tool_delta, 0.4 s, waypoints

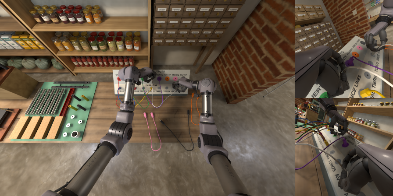R 210 633 396, -41 91 5, -68 -34 65, 0, tips 17 36 105, 22 55 108, 5 43 68, -11 40 60, -27 38 55. L 36 586 449, 41 91 5, -68 34 -65, 0, tips 16 -35 104, 21 -52 107, 5 -43 66, -11 -40 59, -27 -38 54. Base. Head 0 63. Camera 1538, 0 89 45, 100 0 0

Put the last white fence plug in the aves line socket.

R498500501501500499500t502518493i499484490m500500496r500501497l500501497 L498500500499500501500t502484495i499513492m500499497r500499498l500499498 B501500500 E501500
